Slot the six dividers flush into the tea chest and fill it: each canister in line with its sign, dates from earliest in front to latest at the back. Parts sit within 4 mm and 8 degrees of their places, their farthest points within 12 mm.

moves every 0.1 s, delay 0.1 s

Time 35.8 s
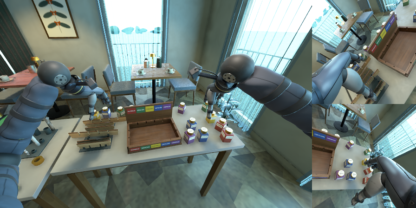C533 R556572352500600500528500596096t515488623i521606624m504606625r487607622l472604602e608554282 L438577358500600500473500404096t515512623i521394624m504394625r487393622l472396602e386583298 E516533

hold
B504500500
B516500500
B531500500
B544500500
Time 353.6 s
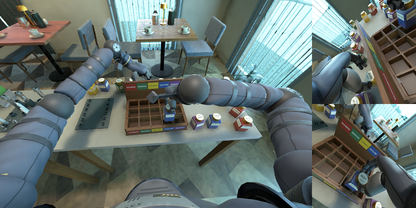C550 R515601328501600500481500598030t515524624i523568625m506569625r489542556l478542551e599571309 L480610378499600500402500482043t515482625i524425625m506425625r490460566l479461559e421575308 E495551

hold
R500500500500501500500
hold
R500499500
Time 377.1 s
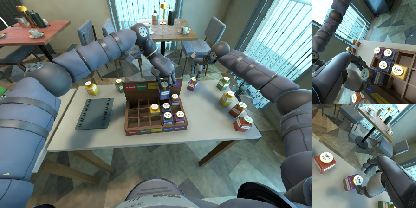C550 R561610396500600500488500599042t514518624i524575625m506575625r490541566l479539559e607568304 L512595355507599511416500554030t514475624i523431626m506431626r490458556l478458551e433554314 E495551

L500511501e502504500
L499503500500501500500e501502500
hold
hold
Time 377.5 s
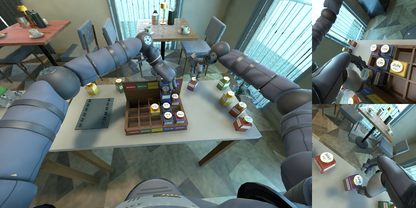C550 R561610396500600500488500599042t514518624i524575625m506575625r490541566l479539559e607568304 L513599356508599511418500557030t514475624i523431626m506431626r490458556l478458551e434556314 E495551

hold
hold
R501507499 L499507500
R501514498 L498514501501500499500
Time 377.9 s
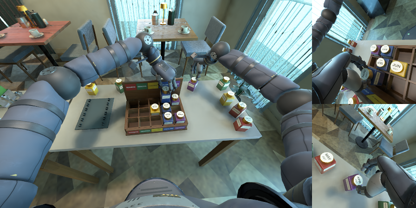C550 R562610396500600500488500599042t514518624i524575625m506575625r490541566l479539559e607569304 L512600356508599511418500557030t514475624i523431626m506431626r490458556l478458551e434556314 E495551

R501517499500501500500 L498516501
R500515500t501505500i500496500m500496500 L499515500
R500510500i500495500m500495500 L499519499
R500505499t500505500i500495500m500495500 L500522500
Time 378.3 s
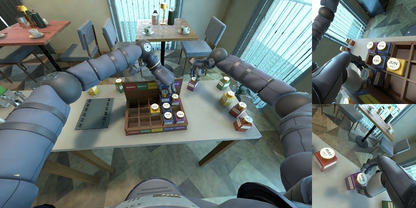C550 R562616396500600500489500599038t515521624i524573625m506573625r490541566l479539559e607571303 L512607356509599512418500557030t514475624i523431626m506431626r490458556l478458551e433560314 E495551

Rt500504500i500495500m500495500 L500519500
Rt500504500i500495500m500495500 L500514500
Rt500501500i499500500m500499500 L500508500
Rt500505499i499499500m500498499 L500504499t501491499i500505499m500505499
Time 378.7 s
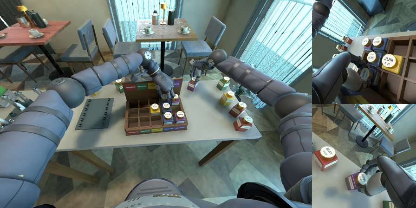C550 R562617396500600500489500599031t515523625i524569626m507569626r490541566l479539559e607571303 L512615356509599512418500557030t514475624i523431626m506431626r490458556l478458551e434565313 E495551

Rt501510498i499497499m500497498r500500497l500500498 Lt500497500i500502500m500502500
Rt501513497i500495499m500495498l501500497 L500497500t500501500i500499500m500499500
Rt501511497r500500497 L500490500t500502500i500497500m500498500
R500499500t501512497i499494498m499493498r500500497l501501497 L499483499500498500500t500503500i500496500m500496500e495488501
